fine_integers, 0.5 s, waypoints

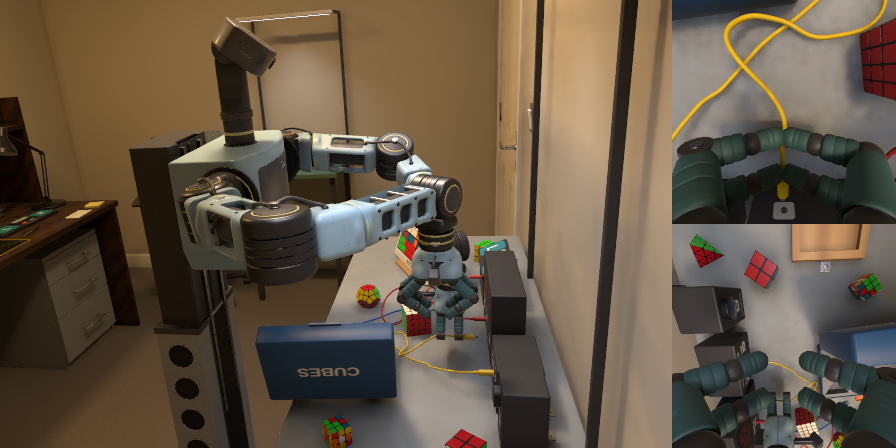R 450 -209 220, 1 1 -100, -100 4 -1, 23, tips 19 -20 109, 19 20 109, -19 20 109, -19 -20 109. L 472 16 40, 0 0 -100, 3 100 0, 0, tips 19 5 109, 19 -7 109, -19 -8 108, -19 6 108. Base. Camera 458 -1090 701, -19 93 -32, 98 17 -8
44952,-20948,22023,-21700,22589,-19,2318,1857,-1987,10912,1857,1951,10886,-1857,1962,10912,-1857,-1958,10890,47178,1597,4030,-395,-31389,-58,0,1857,540,10897,1857,-651,10908,-1857,-780,10837,-1857,638,10850,0,0,0

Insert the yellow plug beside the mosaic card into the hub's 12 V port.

44675,-21553,22917,-22912,21477,-35,2323,1857,-1961,10862,1857,2009,10892,-1857,1979,10917,-1857,-1977,10896,47767,1642,3382,-410,-31447,-33,0,1857,-359,10106,1857,713,9813,-1857,418,9837,-1857,-559,9850,14,3,1
